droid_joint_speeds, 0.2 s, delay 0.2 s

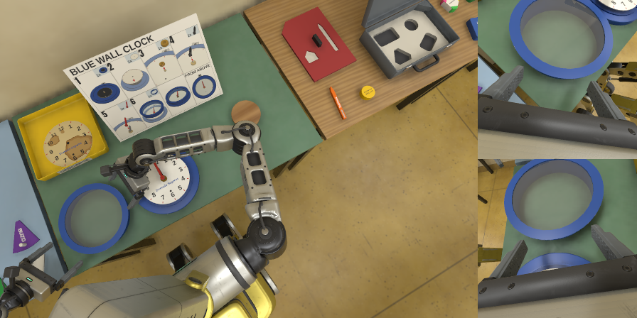R joints 71 28 -74 101 -87 59 -26, 420 63 82, -3 70 -71, 100 4 0, 105. L joints 64 101 -78 120 -52 48 -64, 354 311 72, 32 -63 -71, -89 -45 0, 105. Torso joints 317. Base. Camera 114 -180 961, 19 -14 -97, -58 -81 0

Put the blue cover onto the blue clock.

[-0.01, 0.01, 0.00, 0.01, 0.00, -0.01, -0.01, 0.05, 0.00, 0.00, 0.00, 0.00, 0.00, 0.00, 0.00, 0.05, 0.000, 0.000, 0.000, 0.00]
